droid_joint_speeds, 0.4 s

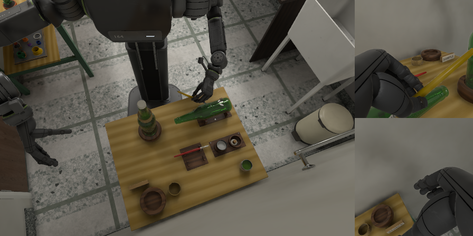R joints 80 64 -65 112 78 -65 99, 548 -188 422, 11 75 -65, 84 -42 -34, 81, tips 13 -10 103, 18 89 104, 3 90 105, -11 90 102, -24 88 86. L joints -58 19 21 131 95 -33 -34, 260 232 143, 27 -64 -72, -95 -7 -30, 6, tips 13 -28 105, 17 -47 106, 4 -47 105, -11 -46 103, -23 -42 92. Torso joints 819. Base. Camera 692 121 998, -36 3 -93, 3 100 2

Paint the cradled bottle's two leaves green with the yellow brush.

[0.00, 0.00, 0.00, 0.00, 0.00, 0.00, 0.00, 0.00, 0.000, 0.000, 0.000, 0.000, 0.000, 0.000, 0.000, 0.000, 0.000, 0.000, 0.000, 0.000, 0.000, 0.000, 0.000, 0.10, 0.11, -0.01, 0.02, -0.16, 0.04, 0.27, 1.00, 0.000, 0.000, 0.000, 0.000, 0.000, 0.000, 0.000, 0.000, 0.000, 0.000, 0.000, 0.000, 0.000, 0.000, 0.000, 0.000, 0.000, 0.000, 0.000]
